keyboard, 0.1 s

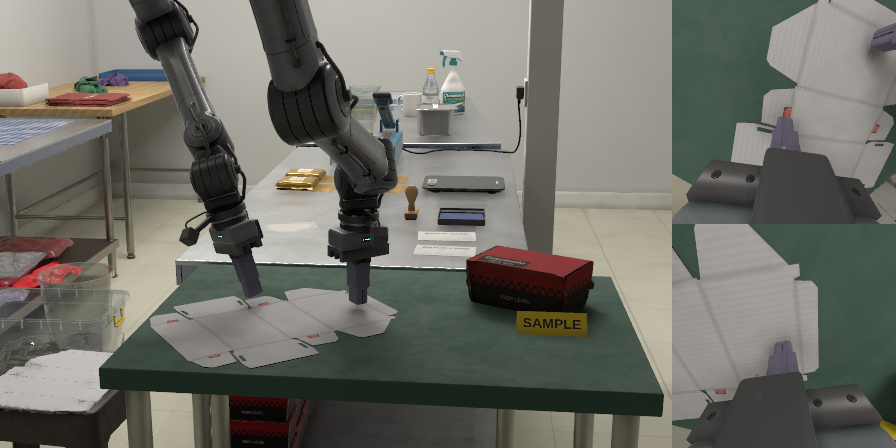R 33 526 1592, -1 100 2, 85 0 53, 0. L -152 520 1619, 29 96 -3, 52 -19 -83, 0. Base. Camera 551, 0 24 97, 100 1 0

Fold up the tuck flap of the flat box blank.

R> d8 f1 w16 e1 z5 L> d21 w1 k1 l2
